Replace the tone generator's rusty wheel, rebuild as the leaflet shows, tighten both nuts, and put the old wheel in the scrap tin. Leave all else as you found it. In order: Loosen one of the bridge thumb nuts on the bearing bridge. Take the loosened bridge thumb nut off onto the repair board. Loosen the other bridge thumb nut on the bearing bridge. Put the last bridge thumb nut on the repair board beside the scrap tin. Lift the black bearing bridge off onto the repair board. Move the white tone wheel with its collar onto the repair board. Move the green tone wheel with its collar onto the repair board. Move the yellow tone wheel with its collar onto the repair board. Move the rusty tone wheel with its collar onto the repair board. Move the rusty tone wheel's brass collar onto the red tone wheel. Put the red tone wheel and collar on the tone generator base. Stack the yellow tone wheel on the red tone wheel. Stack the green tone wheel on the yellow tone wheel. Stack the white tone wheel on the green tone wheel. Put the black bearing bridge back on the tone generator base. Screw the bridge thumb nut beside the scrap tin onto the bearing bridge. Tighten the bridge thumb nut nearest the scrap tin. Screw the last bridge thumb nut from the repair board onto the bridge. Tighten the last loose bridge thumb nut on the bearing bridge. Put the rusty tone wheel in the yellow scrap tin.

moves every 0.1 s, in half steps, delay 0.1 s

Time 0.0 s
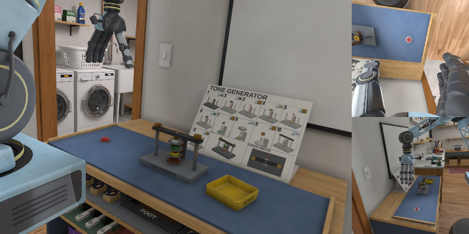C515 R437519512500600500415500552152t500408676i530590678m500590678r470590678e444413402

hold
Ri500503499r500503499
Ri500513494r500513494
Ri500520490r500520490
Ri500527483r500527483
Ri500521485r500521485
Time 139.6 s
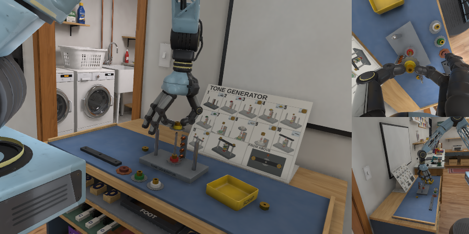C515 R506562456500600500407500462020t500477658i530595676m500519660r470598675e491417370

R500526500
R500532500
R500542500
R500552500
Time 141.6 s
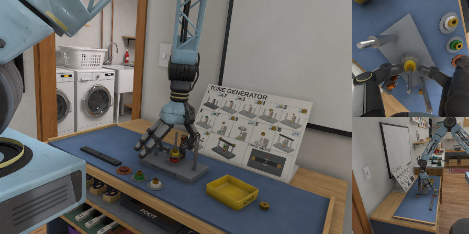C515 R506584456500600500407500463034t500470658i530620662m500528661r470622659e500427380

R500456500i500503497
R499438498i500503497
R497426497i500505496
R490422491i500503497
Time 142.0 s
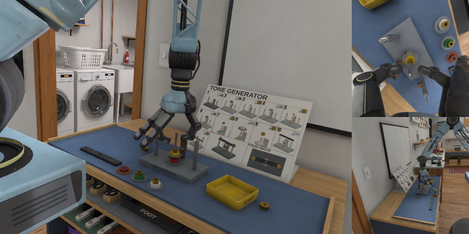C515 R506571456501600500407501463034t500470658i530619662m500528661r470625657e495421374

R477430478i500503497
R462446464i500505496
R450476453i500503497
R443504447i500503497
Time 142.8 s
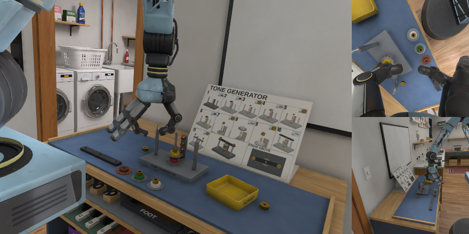C515 R485569437501600500407501463034t500470658i530622659m500528660r470625657e478410365

R468574469i500503497
R480568481
R490554491
R497538497
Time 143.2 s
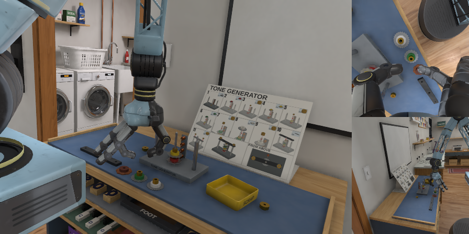C515 R480584432500600500407500463034t500470658i530622659m500528660r470625657e483414374

R499522498
R500512500i500504496
R500506500
R500502500
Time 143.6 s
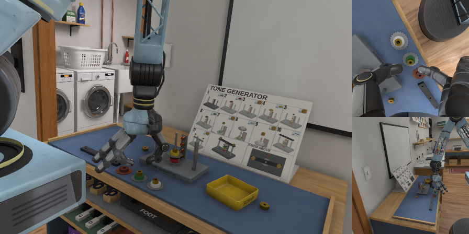C515 R480588432500600500407500463034t500470658i530622659m500528660r470625657e484416378

hold
hold
R500506500
R500514500
R500526500
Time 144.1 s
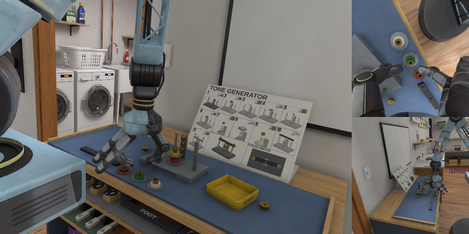C515 R480589432500600500407500463034t500470658i530622659m500528660r470625657e485417379

R500534500
R498532500
R498524500t500502500i500503498m500498500
R498516500t500505500m500494500
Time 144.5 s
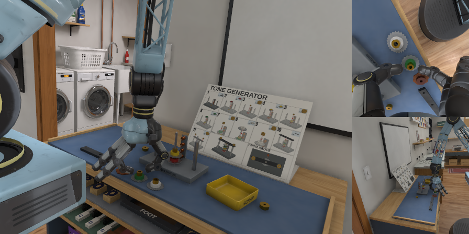C515 R480595432500600500407500463034t500470658i530622659m500528660r470625657e486420386

R500508500t500509500m500491500
R502502500t500510500
R502500499500502498500t500500499i500499501m500497498
Rt500500498i500494505m500496497r500497503
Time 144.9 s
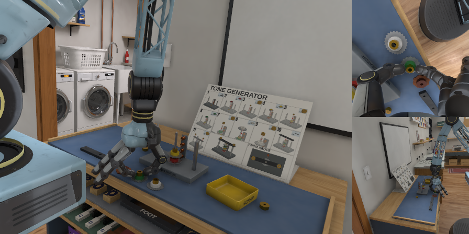C515 R480597432500600500407500463021t500477659i530624657m500521661r470625657e486421387

Ri500493506r500495505
Rt500502499i500492506m500496499r500494505
Rt500503499i500492506m500495499r500494505
Rt500504499i500492506r500494505
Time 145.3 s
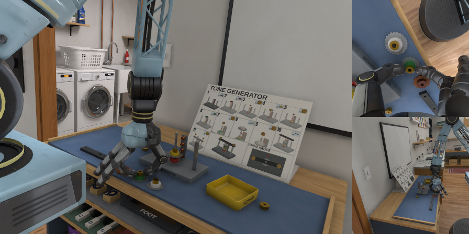C515 R480597432501600500407501464020t500476658i530616664m500520659r470619662e485421387

R498492500t500505498i500492505m500493498r500493505
R500480500t500506498i500492505m500492497
R501460502i500492505m500491496r500496503
R505440505t500506497i500492505r500493504
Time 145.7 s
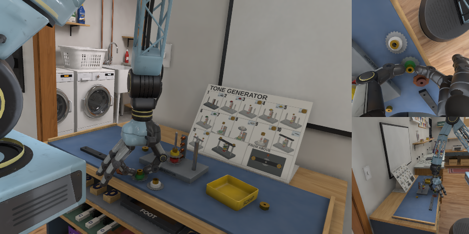C515 R480594432501600500407501464020t500476658i530606670m500520660r470611668e484418383

R514424512i500492504r500494504
R524416520500500502500
R537418534i500496502r500496502
R547426543500498502500i500497501r500497502e509494457
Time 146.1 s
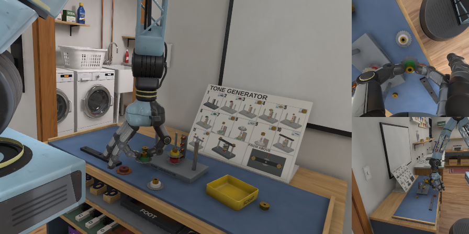C515 R484577435501600500407501464020t500476658i530598675m500520660r470606672e481412369

R555438553
R560446556r500497501
R560454556500498500500r500499500
R554462548
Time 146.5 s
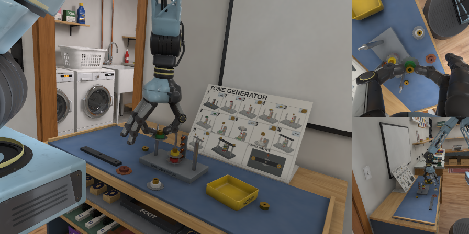C515 R496563447500600500407500462020t500476658i530595676m500519660r470601674e485413365

R544472540r500497501
R532482531
R521500522t500506497r500496502
R515514514r500496502
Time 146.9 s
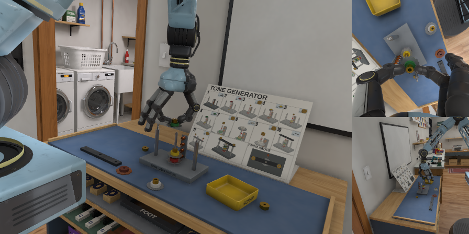C515 R505558455500600500408500462020t500476658i530595676m500519660r470598675e490416367

R508516508
R503510503
R500504500
hold
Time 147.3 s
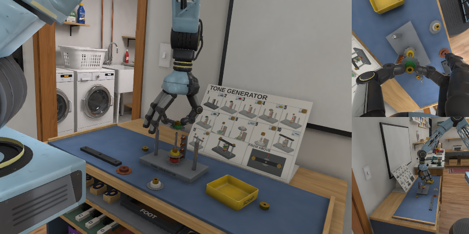C515 R506561456500600500408500462020t500476658i530595676m500519660r470595676e491418369

hold
hold
R500510500
R498520500
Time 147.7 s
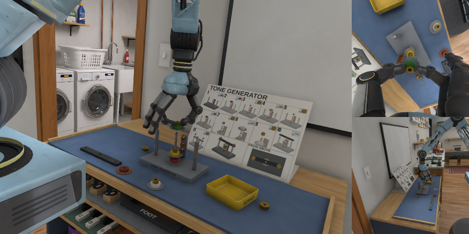C515 R506562456500600500408500462020t500476658i530595676m500519660r470595676e492418369

R498528500
R500534500
R502546500
R500552500
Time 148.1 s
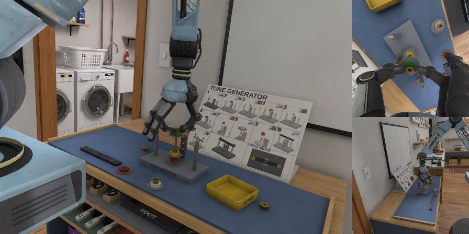C515 R506570456500600500408500462020t500476658i530595676m500520660r470595676e495421373

R500546500
R500534500t500505498m500493497
R500522500t500502499m500497499
R500514500t500499500m500501500
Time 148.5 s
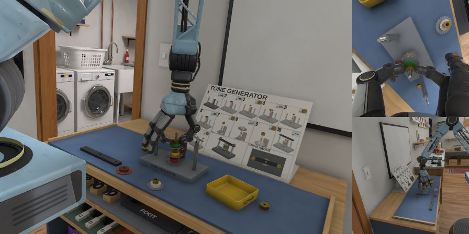C515 R506578456500600500408500462020t500477658i530595676m500520660r470595676e498425377

hold
R500500500500502500500t500498500m500501500
Rt500498500i500502499m500502500r500502499
R500500500500502500500t500495500i500514492m500506500r500515492
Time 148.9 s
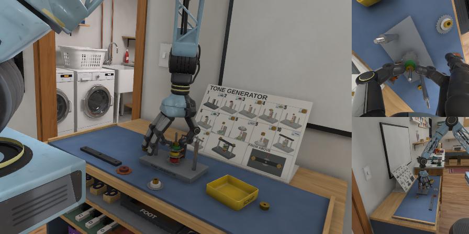C515 R506579457500600500407500463022t500475658i530595676m500521660r470595676e499425378

Rt500495500i500520489m500507500r500520488
Ri500518489r500520487
Ri500513491r500515489
R500498498i500511492r500510492
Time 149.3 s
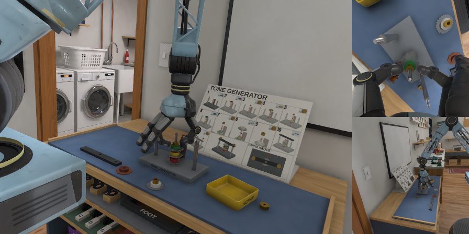C515 R506579457500600500407500463033t500471658i530616664m500527660r470618662e498425378

R500490498i500508494r500506495
R498476500
R498458500i500501499
R499444498
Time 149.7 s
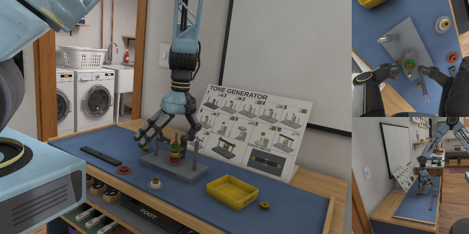C515 R506574456500600500407500463034t500470658i530624657m500528660r470624657e496422375

R496444484
R489454470i500503497
R482480456
R481508446
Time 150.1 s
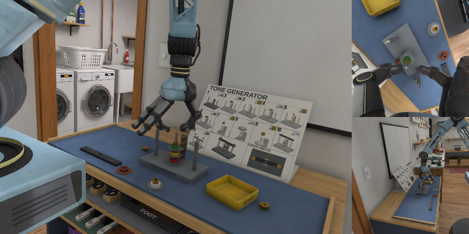C515 R504565450500600500407501463034t500470658i530622659m500528660r470624657e489416367

R477530435
R473538425
R468542420500498500500
R468546420
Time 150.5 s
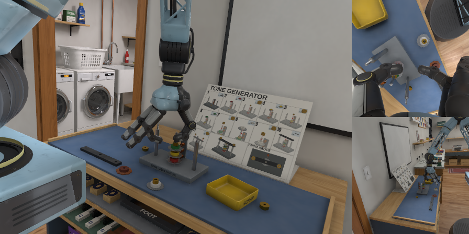C515 R498572435501600500407501463034t500470658i530622659m500528660r470624657e485413363

R474552432
R482554450
R490548473
R495538486
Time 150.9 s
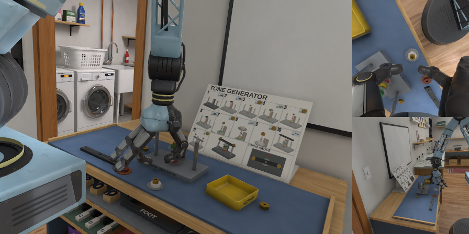C515 R494584423500600501407500463034t500470658i530622659m500528660r470624657e487414365

R499524496
R499514498
hold
hold
